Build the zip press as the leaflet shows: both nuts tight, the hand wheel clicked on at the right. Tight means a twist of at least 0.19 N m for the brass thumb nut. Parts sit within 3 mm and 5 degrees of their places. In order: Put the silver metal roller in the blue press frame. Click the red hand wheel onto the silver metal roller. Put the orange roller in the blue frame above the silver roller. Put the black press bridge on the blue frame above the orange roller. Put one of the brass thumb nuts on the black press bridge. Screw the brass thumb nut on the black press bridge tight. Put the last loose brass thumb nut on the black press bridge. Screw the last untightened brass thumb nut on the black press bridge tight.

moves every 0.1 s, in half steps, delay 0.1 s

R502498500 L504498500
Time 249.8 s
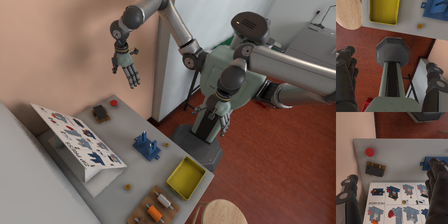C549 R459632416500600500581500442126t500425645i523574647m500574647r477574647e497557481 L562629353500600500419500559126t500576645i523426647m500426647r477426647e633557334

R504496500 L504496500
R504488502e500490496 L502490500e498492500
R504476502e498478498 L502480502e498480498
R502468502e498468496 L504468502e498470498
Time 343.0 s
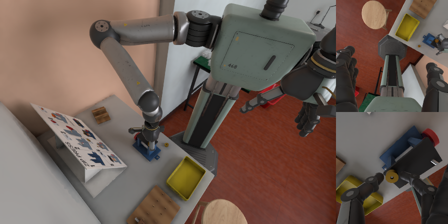C549 R499674345500600500478500598027t500477645i523599632m500521647r477602629e453568391 L579571315501600500404501529126t500576645i523426647m500426647r477426647e653500321

R504498502500504500500t500505500m500495500
R504498502500512500500t500503499m500494498r500499501
R502498502500550500500t500509497i500501499m500485494r500497503
R502498502500594500500t500515494i500497502m500477489r500494505
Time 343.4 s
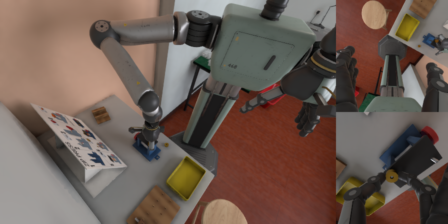C549 R500674345500600500482500598020t500480645i523599632m500518647r477602629e453569391 L579571315501600500404501529126t500576645i523426647m500426647r477426647e653500321

R502498500500614502500t500514494i500494505m500479490r500494505
R502498500502620502500i500494504m500480492r500494505e502504494
R502498500502618500500t500513495i500496503r500494505
R502496500500618500500i500497502m500479491r500493505
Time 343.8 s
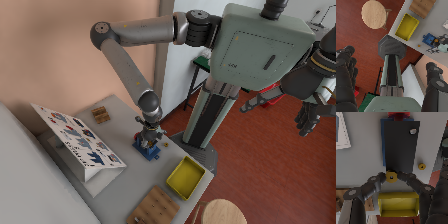C549 R500674345500600501566500575017t500481644i523592638m500516646r477596635e453570392 L579571315501600500404501529126t500576645i523426647m500426647r477426647e653500321

R502496500500620500500i500495503r500493504e500504502
R500498500500620500500i500497502m500479491r500493504
R500496500502618500500i500497502r500493504
R500496500502618502500i500497502m500480492r500493504
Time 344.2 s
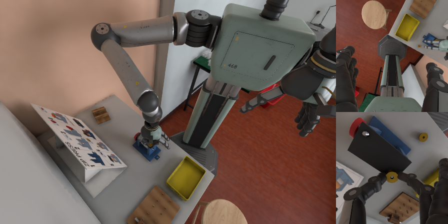C549 R500674345500600500600500506017t500482644i523588641m500517646r477588640e453571393 L579571315501600500404501529126t500576645i523426647m500426647r477426647e653500320

R500498500500620502500i500498501r500493504e502504498
R500498502500618500500
R500496502500618500500t500512496r500496502
R500496502502618500500i500498501e502502498
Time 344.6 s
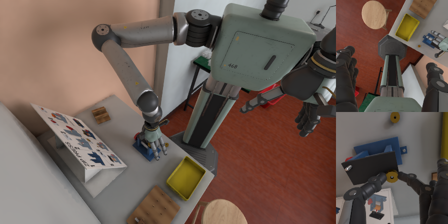C549 R500674345501600500568500426017t500482644i523585642m500517646r477581644e453573394 L579571315501600500404500528126t500576645i523426647m500426647r477426647e653499320

R500498502502618500500
R500498502502620502500i500497501m500481492
R500496502502620502500t500511496i500498501r500499500
R500496502500612502500i500498501m500482493
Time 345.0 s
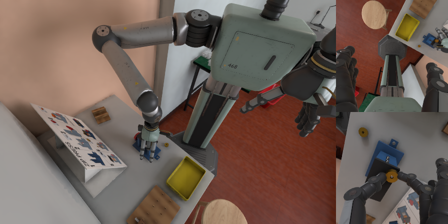C549 R500674345500600500474500404018t500481645i523583643m500516646r477579645e453574394 L579571315501600500404501529126t500576645i523426647m500426647r477426647e653500320

R500498502500568500500i500497501m500483493
R502498502500524500500t500511496e500494496
Rm500484494
Rt500510496i500498501m500485494
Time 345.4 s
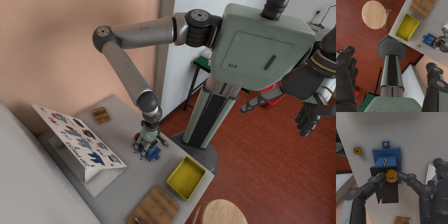C549 R500674345500600500436500423018t500481645i523580644m500516646r477578645e453574395 L579571315501600500404501529126t500576645i523426647m500426647r477426647e653499320

Rt500508497m500488496
R500496502500498500500t500503499i500499500m500496499
Rt500499500i500501500m500501500
R502498502500496500500
R502498502500488500500m500501500
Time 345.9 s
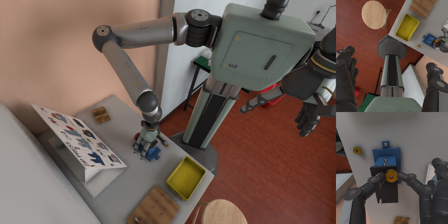C549 R500674345500600500437500422020t500480645i523578645m500517647r477578645e453574395 L579571315501600500404501529126t500576645i523426647m500426647r477426647e653499320

R502498502500448500500t500499500
R502498502498406500500t500497500m500503500
R502498500498386500500t500494500i500507496m500506500r500508496
R504498502500384500500i500512493m500507499r500516491e501494490
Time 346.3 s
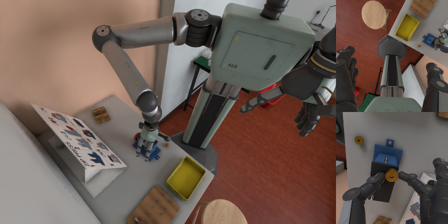C549 R500674345501600500471500404024t500478645i523580645m500519647r477578645e453574395 L579571315501600500404501529126t500576645i523426647m500426647r477426647e653499320

R504498502500382500500t500497500i500514492m500504500r500517490
R502498500498382500500i500513491m500501500r500516490
R502498502498382500500t500501500i500510492r500510493e500494496
R502498502498382500500i500508493r500507494
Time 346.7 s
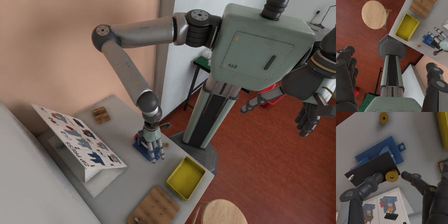C549 R500674345501600500556500417033t500474645i523594637m500525647r477595635e453573394 L579571315501600500404501529126t500576645i523426647m500426647r477426647e653500320

R502498502498382500500i500506495
R502498502500384500500e501492490
R502498502500382502500r500504496
R502498500498382500500r500504496
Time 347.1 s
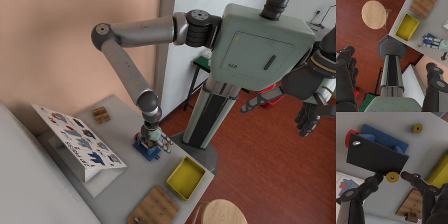C549 R500674345500600500600500490032t500474645i523602630m500524647r477598633e453572393 L579571315501600500404501529126t500576645i523426647m500426647r477426647e653500321

R504498502498382500500r500504496
R502498502498382500500e502488492
R502498502498382500500
R502498500500382500500
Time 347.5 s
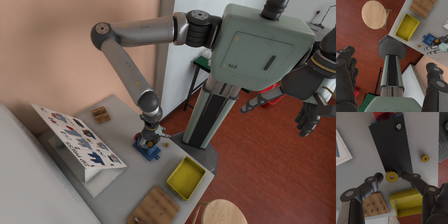C549 R500674345500600500578500563032t500475645i523602629m500524647r477598633e453570392 L579571315501600500404501528126t500576645i523426647m500426647r477426647e653500321

R504498502500382500500
R502498500498390500500r500504496
R502498502498432500500
hold
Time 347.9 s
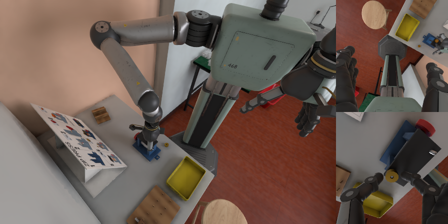C549 R500674345500600500491500600032t500475645i523602629m500524647r477598633e453569392 L579571315501600500404501529126t500576645i523426647m500426647r477426647e653500320

hold
Rr500504496
Rt500502500m500498500r500505495
Rt500506500m500495500
R502498500500502500500m500495500
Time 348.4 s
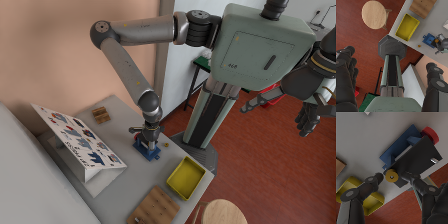C549 R500674345500600500481500598030t500475645i523602629m500523647r477597634e453569392 L579571315501600500404501529126t500576645i523426647m500426647r477426647e653500320

Rt500505500m500495500
R502500502500502500500t500506500m500495500
Rm500495500
R502498502500510500500t500509497i500498502m500486495r500503497
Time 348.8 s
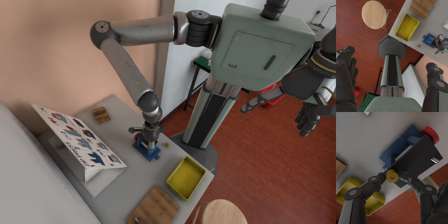C549 R500674345500600500482500598020t500481645i523602629m500519647r477598633e453569392 L579571315501600500404501529126t500576645i523426647m500426647r477426647e653500320

R502498502500546502500t500518492i500494505m500473487r500501500e502500494
R502500502500584502500t500520490m500470484r500497502
R502498500500600500500t500517492i500494505m500475488r500495504
R502498502502604500500t500517493i500494505r500494505e500502498
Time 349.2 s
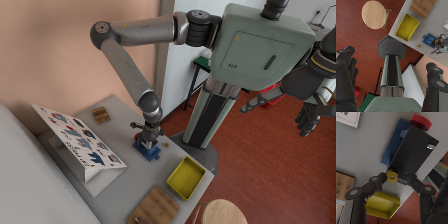C549 R500674345500600500525500597017t500482645i523597634m500517646r477596635e453570392 L579571315501600500404501529126t500576645i523426647m500426647r477426647e653499320

R502498502502606500500i500494505m500475489r500493505
R502498500500604500500i500493505r500495503
R502496500500604500500r500497502
R502496502500604500500r500496502e502500498
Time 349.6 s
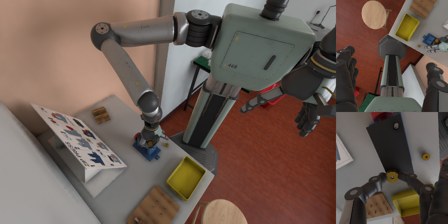C549 R500674345500600500586500550017t500482645i523590639m500517646r477589640e453571392 L579571315501600500404501529126t500576645i523426647m500426647r477426647e653500320

R502498500502606500500i500498501r500495503
R502498500502604500500
R502496500500604502500t500516494i500497501r500496502
R502496500500606502500i500496502m500476489
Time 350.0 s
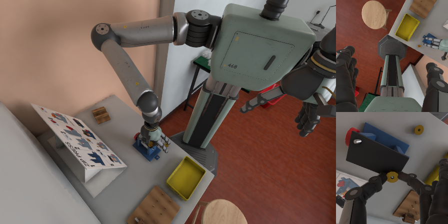C549 R500674345501600501599500483017t500482645i523588641m500517646r477585642e453572393 L579571315501600500404501529126t500576645i523426647m500426647r477426647e653500321

R502498500500604500500i500495502
R502498500500604500500i500495503r500498501e500500500
R502496500500606500500i500495502m500477490r500497501
R502496500502602500500t500516494i500495502
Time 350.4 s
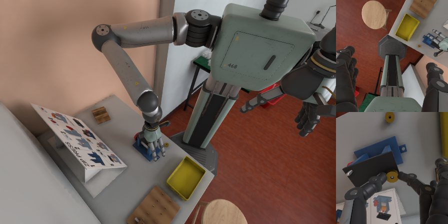C549 R500674345500600500549500413017t500482645i523582643m500517646r477582644e453573394 L579571315501600500404501529126t500576645i523426647m500426647r477426647e653500320

R500498500502574500500i500497501
R500498500500546502500t500515494i500498501r500498501
R502498500500536502500m500478491
R502498500500532500500
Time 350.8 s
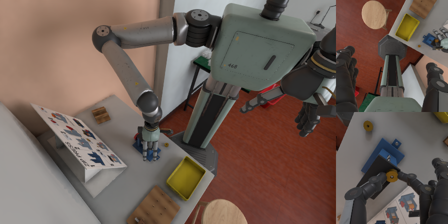C549 R500674345500600500501500400017t500482645i523578645m500517646r477578645e453574394 L579571315501600500404501529126t500576645i523426647m500426647r477426647e653500320

R502498500500532500500
R502498500500532500500
R502498500500520500500
hold
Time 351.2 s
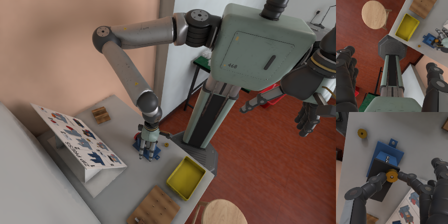C549 R500674345500600500480500402017t500482645i523577645m500517646r477578645e453574394 L579571315501600500404501529126t500576645i523426647m500426647r477426647e653500320

hold
R502498500500510500500
R502498500500520500500
R502498500500524500500e500494496
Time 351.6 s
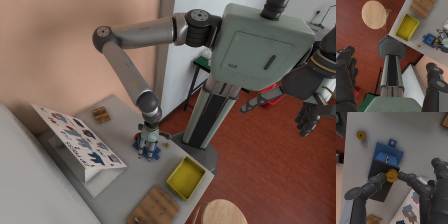C549 R500674345501600500473501404018t500482645i523577645m500517646r477578645e453575394 L579571315501600500404501529126t500576645i523426647m500426647r477426647e653500320

R502498500500524500500
R502498500500524502500
R502498500500522502500
R502498500500514500500
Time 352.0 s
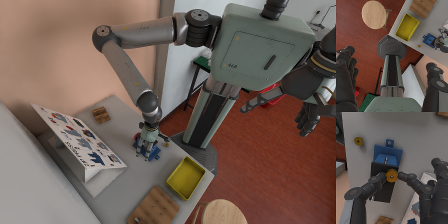C549 R500674345500600500457500410018t500481645i523577645m500517647r477578645e453574394 L579571315501600500404501529126t500576645i523426647m500426647r477426647e653500320

hold
hold
hold
R506498500498512500500
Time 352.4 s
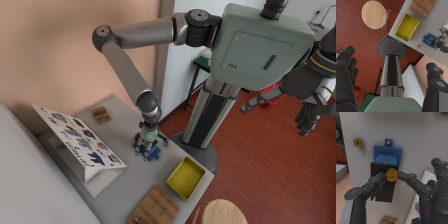C549 R499674345500600500453500412018t500481645i523577645m500517647r477578645e453574394 L579571315501600500404501529126t500576645i523426647m500426647r477426647e653500320

R506498500498522500500
R506498498500526500500
R506496498500526500500
R508496496500516500500m500481492
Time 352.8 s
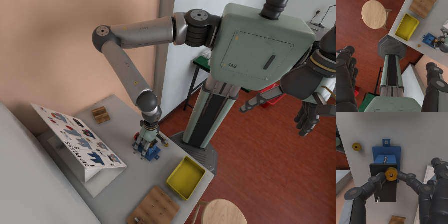C549 R499674346500600500440500420017t500481645i523577645m500516646r477578645e453574395 L579571315501600500404501529126t500576645i523426647m500426647r477426647e653500320

R508498496t500515494
Rm500482492
hold
Rt500511496m500486495
R508496496498502498500t500504499m500495499
Rt500499500m500501500
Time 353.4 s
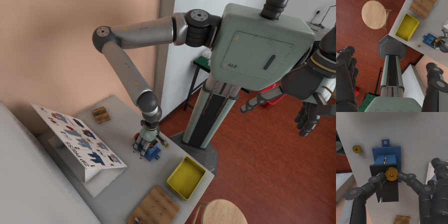C549 R499674346500600500436500423017t500481645i523577645m500516646r477578645e453575394 L579571315501600500404501529126t500576645i523426647m500426647r477426647e653500320

hold
R506498498500498500500t500500499
R504500500500496500500t500500499m500500499
R502500502500496500500t500498499m500502499
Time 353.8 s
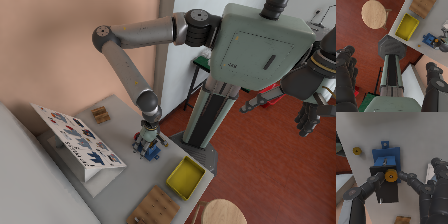C549 R500674345500600500436500423022t500478646i523577645m500518647r477578645e453575394 L579571315501600500404500528126t500576645i523426647m500426647r477426647e653500320

R500498504500496500500t500495500i500508496m500507500r500508496
R502498504500490500500t500495499i500514492r500514492
R502498502500460500500t500497500i500517490r500519488
R502498502500428500500t500499500i500513491m500501500r500515490
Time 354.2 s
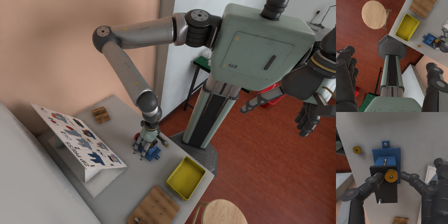C549 R500674345500600500439500421030t500475645i523584642m500523646r477584642e453575395 L579571315501600500404501528126t500576645i523426647m500426647r477426647e653500320

R502498502500414500500i500511492r500511492e502494492
R502498502498410500500i500508494r500507494
R502498500498410500500
R502498502500416500500i500504497r500503498
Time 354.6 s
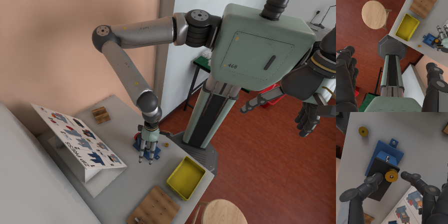C549 R500674345501600500495500400033t500474645i523599632m500524647r477599632e453574394 L579571315501600500404501529126t500576645i523426647m500426647r477426647e653500320

R504498502500448500500
R502498500500482500500
hold
hold
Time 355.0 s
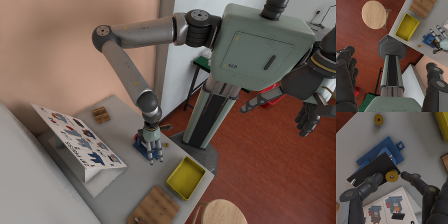C549 R500674345501600500535500406033t500474645i523603629m500524646r477603629e453574394 L579571315501600500404501529126t500576645i523426647m500426647r477426647e653500320

Rt500502500m500498500
R504498502500502500500t500505500m500495500
Rt500506500
R502498502500502502500t500505500m500495500
R502498502t500505500m500495500
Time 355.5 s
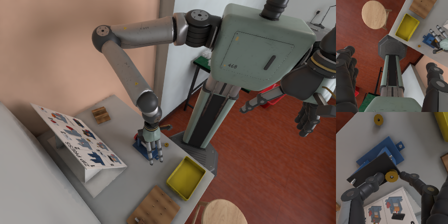C549 R500674345501600501534500406026t500477645i523603629m500521647r477602629e453574394 L579571315501600500404501529126t500576645i523426647m500426647r477426647e653500320

R504498502498502500500t500505500m500498500
Rt500505498i500499501m500492497
R502498502500502500500t500515494i500497503m500477490r500497502
R504498500500504500500t500523489i500493506m500466481r500494505
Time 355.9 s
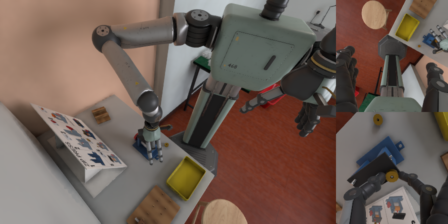C549 R500674345500600500533500406021t500480645i523603629m500519647r477602629e453574394 L579571315501600500404501529126t500576645i523426647m500426647r477426647e653500320

R504498500500506500500i500492506r500494505
R502498502500512500500t500523490i500493506m500467483r500494505
R502498502500518500500i500494505r500494505
R504498502500520500500i500493504r500493505e502496494
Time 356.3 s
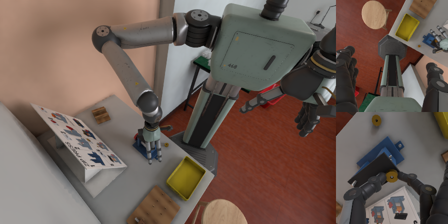C549 R500674345500600500528500404018t500481645i523595636m500517646r477596635e453574394 L579571315501600500404501529126t500576645i523426647m500426647r477426647e653500320

R504498502500520500500r500493505
R504496502500512500500
Ri500502499r500496502
hold
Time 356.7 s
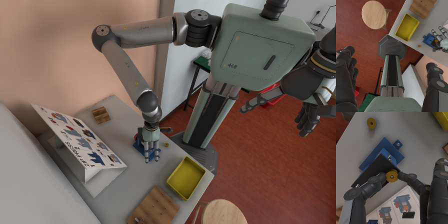C549 R500674345501600500515500401018t500481645i523584643m500517646r477589640e453573394 L579571315501600500404501529126t500576645i523426647m500426647r477426647e653500320

hold
R506498502500514500500t500522490m500469484r500496502
R506498502500526500500r500495503
R506498500500530500500
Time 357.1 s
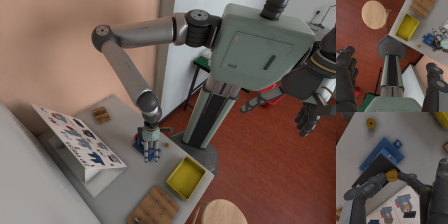C549 R500674345500600500514500401018t500481645i523588641m500517646r477586641e453573394 L579571315501600500404501529126t500576645i523426647m500426647r477426647e653500320

R504498500500530500500
R502496500500530500500t500521491m500470485
R502498502500530500500
R502498502500518500500
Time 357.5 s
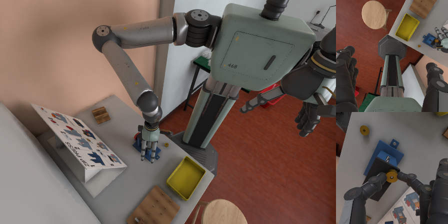C549 R500674345501600500489500401017t500482644i523589640m500516646r477581644e453574394 L579571315501600500404500529126t500576645i523426647m500426647r477426647e653500320

Rt500520491
R502498502500502502500
Rm500471486
hold
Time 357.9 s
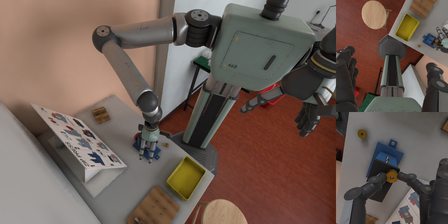C549 R500674345500600500481500402017t500482644i523589640m500516646r477581644e453574394 L579571315501600500404501528126t500576645i523426647m500426647r477426647e653500320

R502498500500502500500
R502498500500514500500
R502498502500528500500
R502498502500532500500
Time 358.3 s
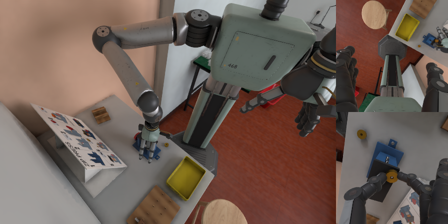C549 R500674345500600500477500403017t500482644i523589640m500516646r477581644e453574394 L579571315501600500404501529126t500576645i523426647m500426647r477426647e653500320

R502498500500530500500
R502498500500520500500
hold
hold
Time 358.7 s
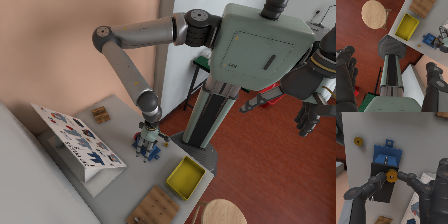C549 R500674345500600500458500409017t500482644i523589640m500517646r477581644e453575395 L579571315501600500404501529126t500576645i523426647m500426647r477426647e653500320

R502498500500510500500t500519491m500472486
R502498500502518500500
R502498502502520500500
R502498502500518500500e502494494
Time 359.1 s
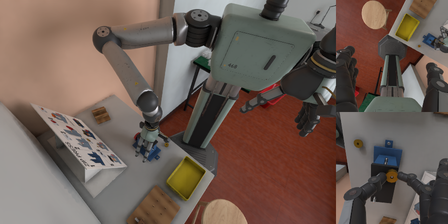C549 R500674345500600500453500412018t500481645i523589640m500517646r477581644e453575395 L579571315501600500404501529126t500576645i523426647m500426647r477426647e653500320

R502498502500512500500t500520491m500471486
hold
hold
R502498500500504500500t500511496m500484494
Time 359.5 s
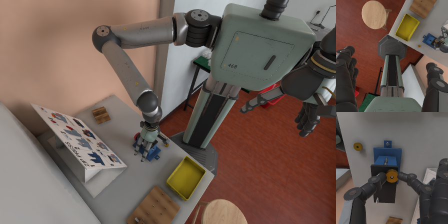C549 R500674345501600500446500416018t500481644i523589640m500517646r477581644e453574394 L579571315501600500404501528126t500576645i523426647m500426647r477426647e653500320

Rt500499500m500499500
Rm500501500
R502498502
R502498502t500500499
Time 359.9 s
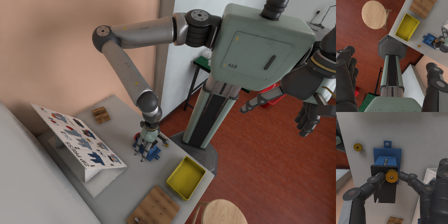C549 R500674345501600500445500416022t500479645i523589640m500519647r477581644e453574394 L579571315501600500404501529126t500576645i523426647m500426647r477426647e653500320

R502494502m500501500
R506484504500496502500t500496500i500501499m500505500r500501499
R512472507500492502500t500494500i500507495m500506500r500511493
R531466520500480500500i500509493r500516490
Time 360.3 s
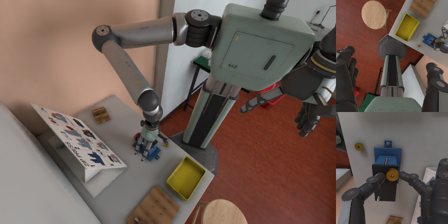C549 R501672345500600500447500416026t500478644i523588641m500522647r477581644e453574394 L579571315501600500404501529126t500576645i523426647m500426647r477426647e653500320

R550468533500466500500t500497500i500508494m500502500r500516489e501488486
R567494544500452500500r500511491e508492465
R575528550500442502500i500504497
R569560546500438502500i500510492r500507494
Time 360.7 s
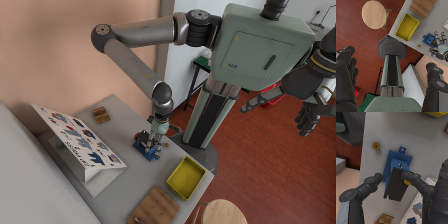C549 R512669353500600500473500404033t500474645i523593637m500525647r477596635e453572391 L579571315501600500404501529126t500576645i523426647m500426647r477426647e653500320

R556580537500438500500
R538580526500446500500i500506494
R523566517500458500500r500502498
R513538509500478500500i500503497
